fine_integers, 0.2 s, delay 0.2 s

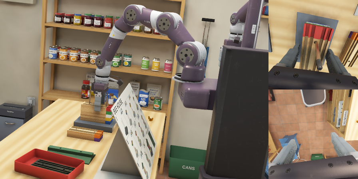R 345 -58 357, 0 0 -100, 0 100 0, 94. L 270 562 101, 0 1 -100, -99 16 0, 72. Base. Camera -1407 432 611, 97 -2 -24, 1 -99 10
34540,-5821,35654,2,-31398,25,9400,26954,56247,10058,-20278,23945,111,7158,0,0,0

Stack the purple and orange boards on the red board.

34522,-5866,35661,2,-31407,5,9400,26923,56206,16625,-20282,23950,106,7158,-3,7,-2
